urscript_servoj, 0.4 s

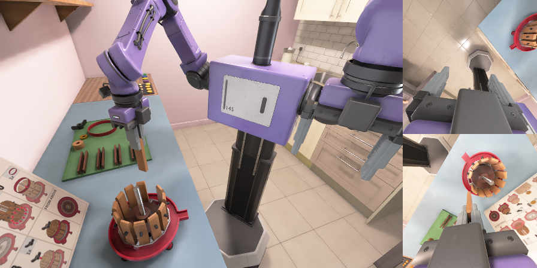R joints 157 15 25 103 -4 -75 -54, 481 -161 1160, 0 0 -100, 96 27 0, 11. L joints 152 61 60 114 -8 -130 96, 388 260 1267, 0 0 -100, 0 -100 0, 94. Torso joints 830. Base. Camera 710 216 1468, -68 -48 -56, -59 81 2
servoj([2.7351, 0.2536, 0.4323, 1.7909, -0.0737, -1.3025, -0.9495]) # right
rq_move(226) # right
servoj([2.6548, 1.0625, 1.0487, 1.9820, -0.1327, -2.2621, 1.6740]) # left
rq_move(0) # left
set_torso([0.830])
set_base([0.000, 0.000, 0.0000])

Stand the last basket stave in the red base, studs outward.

servoj([2.5530, 0.1709, 0.4434, 1.8352, -0.2230, -1.0261, -1.0095]) # right
rq_move(255) # right
set_base([0.000, 0.000, 0.0002])
